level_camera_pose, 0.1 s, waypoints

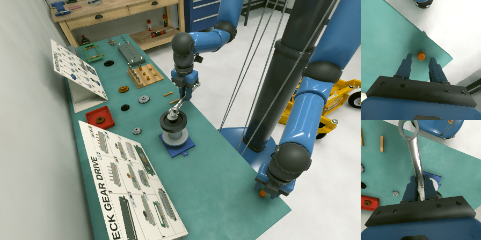R -11 488 568, 0 100 0, 85 0 -53, 19. L 249 628 217, 0 100 0, 83 0 -56, 43. Base. Camera 673, -5 75 66, 100 7 0
R497622392500600500585500447019 L562657304500600500583500444043 B500500500

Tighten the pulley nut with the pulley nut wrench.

R497622391500600500585500448000
